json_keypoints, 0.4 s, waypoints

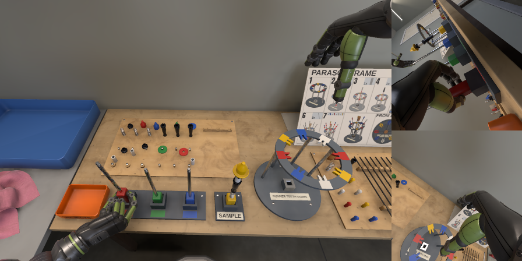R 422 -252 412, 0 0 -100, 100 0 0, 96, tips 15 -12 123, 21 106 124, 4 106 125, -13 107 122, -28 104 102. L 322 218 66, 99 -4 -16, 3 100 -1, 21, tips 15 -30 124, 23 -65 125, 5 -65 124, -10 -43 56, -22 -42 51. Base. Head 0 49. Camera 99 0 619, 66 0 -75, 0 -100 0
{"right": {"points": [422.2, -251.8, 532.2, 364.0, -251.7, 412.3, 480.0, -251.8, 412.2], "thumb": [14.9, -12.0, 123.1], "index": [21.1, 105.7, 124.2], "middle": [3.9, 106.3, 125.3], "ring": [-12.6, 106.7, 121.6], "little": [-28.2, 104.4, 102.2]}, "left": {"points": [203.6, 222.7, 84.9, 322.7, 238.7, 65.3, 321.3, 198.2, 65.8], "thumb": [15.3, -29.6, 123.8], "index": [23.5, -65.3, 124.6], "middle": [5.5, -65.1, 124.1], "ring": [-9.9, -43.1, 55.9], "little": [-22.0, -41.8, 50.9]}, "base": [0.0, 0.0, 0.000], "head": [-0.001, 0.850]}

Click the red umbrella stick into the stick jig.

{"right": {"points": [422.6, -252.1, 532.1, 364.3, -252.0, 412.2, 480.3, -252.1, 412.0]}, "left": {"points": [203.4, 222.1, 81.3, 322.2, 230.8, 61.8, 321.3, 204.8, 62.1], "thumb": [16.4, -46.6, 118.3], "index": [22.5, -57.8, 123.1], "middle": [5.5, -57.6, 121.6], "ring": [-10.1, -43.0, 55.8], "little": [-21.6, -41.8, 50.9]}}
